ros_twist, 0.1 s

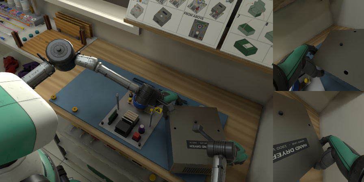R 638 -340 97, 1 -13 -99, 100 -8 2, 66, tips 9 4 124, 22 87 126, 6 83 125, -10 41 61, -21 40 55. L 645 -69 95, 16 -24 -96, -98 -13 -13, 62, tips 11 -9 124, 22 -92 125, 6 -79 124, -10 -42 58, -22 -41 53. Base. Camera 174 -356 811, 44 50 -75, 78 -63 4

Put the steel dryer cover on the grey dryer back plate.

right_twist: {linear: {x: 0.064, y: -0.023, z: -0.009}, angular: {x: 0.00, y: 0.02, z: 0.73}}
right_gripper: {position: 0.046}
right_thumb: {thumb_x: 0.009, thumb_y: 0.053, thumb_z: -0.010}
right_index: {index_x: -0.003, index_y: -0.024, index_z: 0.005}
right_middle: {middle_x: 0.000, middle_y: -0.030, middle_z: 0.000}
right_ring: {ring_x: 0.000, ring_y: -0.010, ring_z: -0.011}
right_little: {little_x: 0.000, little_y: 0.000, little_z: 0.000}
left_twist: {linear: {x: -0.128, y: -0.035, z: -0.003}, angular: {x: -0.07, y: 0.04, z: 0.65}}
left_gripper: {position: 0.048}
left_thumb: {thumb_x: 0.000, thumb_y: 0.030, thumb_z: 0.010}
left_index: {index_x: -0.009, index_y: -0.011, index_z: 0.000}
left_middle: {middle_x: 0.000, middle_y: -0.020, middle_z: 0.001}
left_ring: {ring_x: 0.000, ring_y: 0.000, ring_z: 0.000}
left_little: {little_x: 0.000, little_y: 0.000, little_z: 0.000}
cmd_vel: {linear: {x: -0.001, y: -0.001}, angular: {z: -0.01}}
